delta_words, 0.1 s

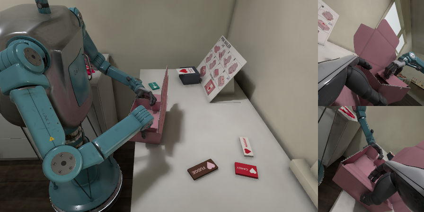R -49 639 637, 1 100 9, 14 -9 99, 49, tips 15 14 125, 21 77 126, 4 79 126. L -74 640 836, -18 17 -97, -95 23 22, 89, tips 16 7 124, 22 -97 126, 11 -96 125. Base. Camera 1446, 1 61 79, 100 -2 0

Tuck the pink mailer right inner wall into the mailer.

R down 4 tipaway 0 close 16t501504500i500499500m500499500 L down 9 away 1 tipleft 3 close 2t499498501i499501500m494502501 B500500500
